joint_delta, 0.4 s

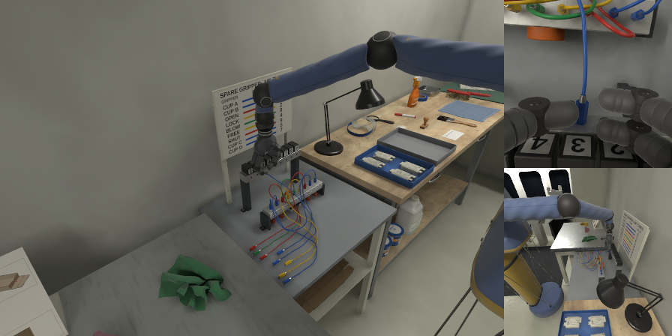R joints 94 12 -117 62 -69 13 57, 959 -85 214, 2 -1 -100, 9 100 0, 15, tips 0 -20 159, 15 18 160, -15 19 160. Torso joints 937. Base. Camera 176 684 941, 63 -55 -54, -69 -72 -7

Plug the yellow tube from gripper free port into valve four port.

R537514497635510486466499t500500500i500500500m500499500 T499 B500500500
